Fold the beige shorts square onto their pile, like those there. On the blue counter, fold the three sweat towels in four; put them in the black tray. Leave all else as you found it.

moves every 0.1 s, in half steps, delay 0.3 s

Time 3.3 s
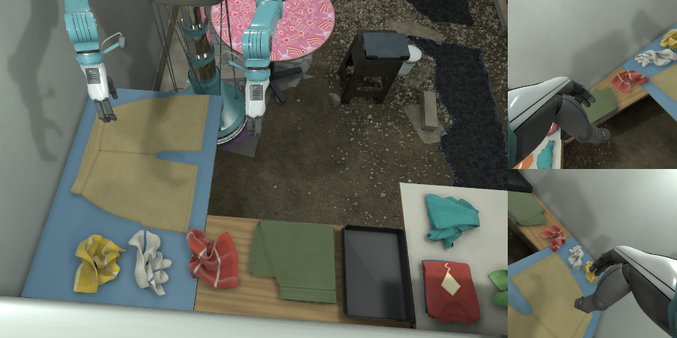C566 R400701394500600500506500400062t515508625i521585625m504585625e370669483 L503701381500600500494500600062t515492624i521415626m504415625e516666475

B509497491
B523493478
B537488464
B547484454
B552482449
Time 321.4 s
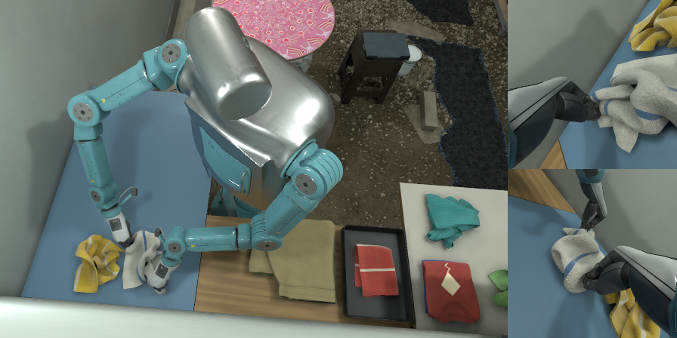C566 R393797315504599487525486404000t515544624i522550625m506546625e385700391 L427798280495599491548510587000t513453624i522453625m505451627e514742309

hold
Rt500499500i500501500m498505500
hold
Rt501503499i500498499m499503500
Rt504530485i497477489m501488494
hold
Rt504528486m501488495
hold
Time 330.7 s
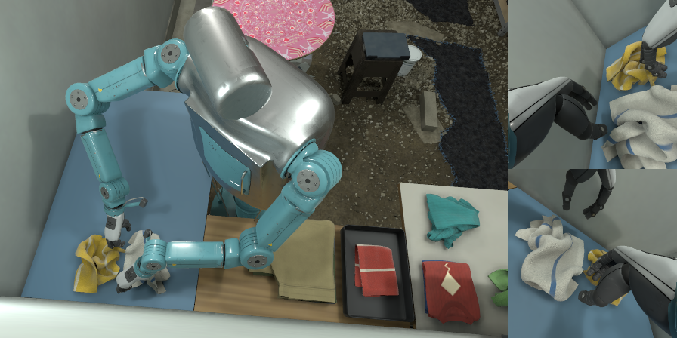C566 R391787316501600501461501408034t515522625i522571626m504572626e383699398 L408777279497600498588504548044t515483624i521423626m504424625e504731295

R500500500
L502500498
R500500498 L503500497 B500500499
R503500493500498500500 L505500495500498500500 B500500497
R506500491 L509500492 B500500495
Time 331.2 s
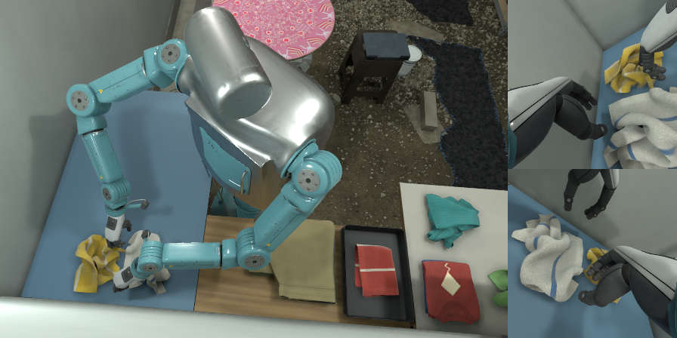C566 R391787316501600501460501408034t515522625i522571626m504572626e383699398 L408777279496600498588504548044t515483624i521423626m504424625e504731295

R507500486500496500500 L512500487500496500500 B500500492
R511500483500496500500 L517500486500496500500 B500500489
R514500479500494500500 L521500483500494500500 B500500487
R515500476500494500500 L524502480500494500500 B501500485
R516500472500492500500 L524500478500494500500 B501500483
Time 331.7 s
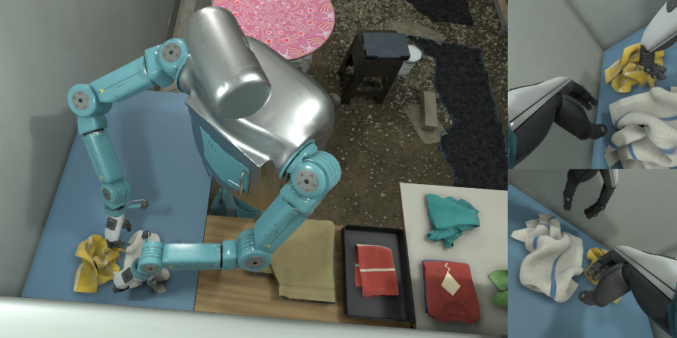C566 R391787316501600501460501408034t515522625i522571626m504572626e384700398 L408776279496600498588504548044t515483624i521423626m504424625e504731294

R518500470500492500500 L527500474500492500500 B500500482
R520500467500492500500 L529500473500490500500 B500500481
R522500467500492500500 L533500472500490500500 B501500479
R521500465500490500500 L535500470500492500500 B501499478
R521500463500490500500 L534502468500492500500 B501499477
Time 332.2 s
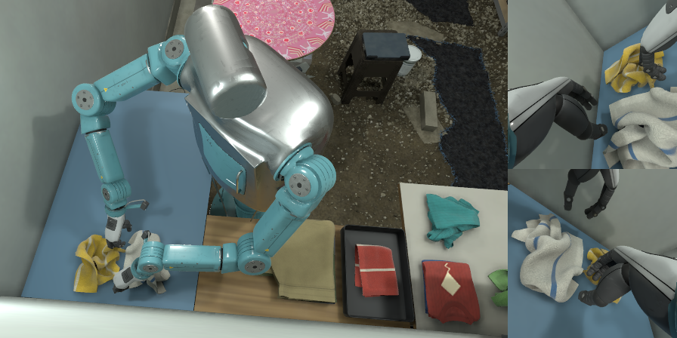C566 R391787316501600501460502408034t515522625i522571626m504572626e387700399 L408777279496600498588504548044t515483624i521423626m504424625e504733291

R523498462500490500500 L535500470500490500500 B500500477
R523500464500490500500 L534500468500490500500 B500500477
R523500464500492500500 L536500468500490500500 B501500477
R521500465500492500500 L535500470500490498500e529502482 B501500478
R521500465500490500500 L533500471500492498500 B501500479
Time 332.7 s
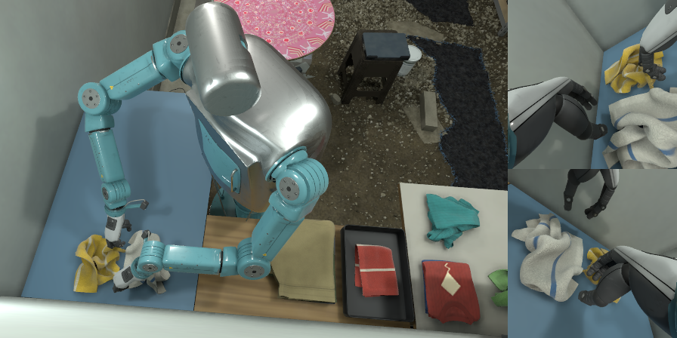C566 R391787316501600502460502408034t515522625i522571626m504572626e391701400 L408777279496600498588505548044t515483624i521423626m504424625e504735288

R522500467498490500500e509496467 L531500473500492500500 B500500480
R520500469500492500500 L529500475500492500500 B500500481
R516500472500494500500 L526500476500492500500 B501500482
R515500474500494500500 L522502479500494500500 B501500484
R511500477500494500500 L521500481500494500500 B500499486
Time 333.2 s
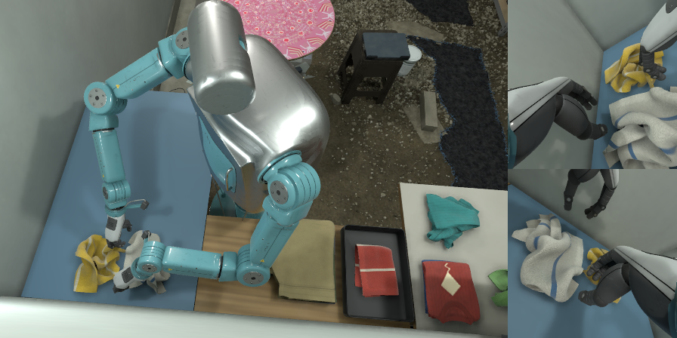C566 R391787316501600501460502408034t515522625i522571626m504572626e395700400 L408777279496600498588504548044t515483624i521423626m504424625e504736284

R510500481500494500500 L519500484 B500499489
R509500486 L514500489500496500500 B500500491
R506500489500498500500 L510500490 B500500493
R505500493 L507500492 B500500496
L503500497500498500500
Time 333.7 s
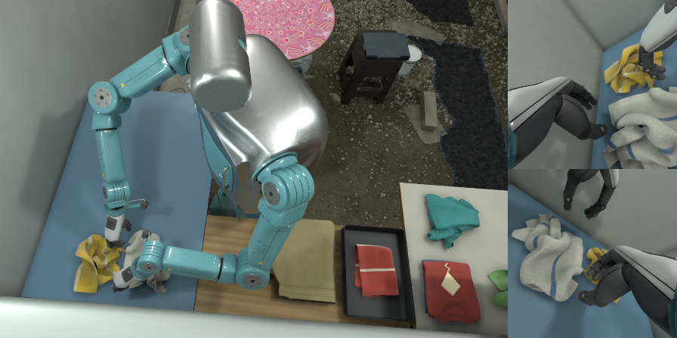C566 R391787317501600501460502408034t515522625i522571626m504572626e398700400 L408777279496600498588505547044t515483624i521423626m504424625e503737282

R502500500
hold
hold
hold
R500502500 L496504499
